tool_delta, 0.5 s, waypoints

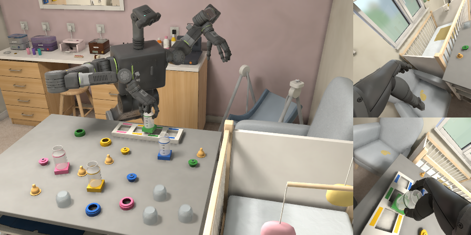R -150 722 1374, -1 100 0, 95 1 -32, 44, tips 15 17 124, 24 76 125, 6 75 125, -10 43 56, -22 41 51. L 192 502 1555, 10 99 -14, -61 17 77, 96, tips 15 12 123, 21 -106 124, 4 -106 125, -13 -107 122, -28 -104 102. Base. Camera 848, -1 47 88, 100 2 0

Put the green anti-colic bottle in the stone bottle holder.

R519527506499500493485t502527494i499485497m500485496r500500500l500500500 L500501500500499500500 B500500500
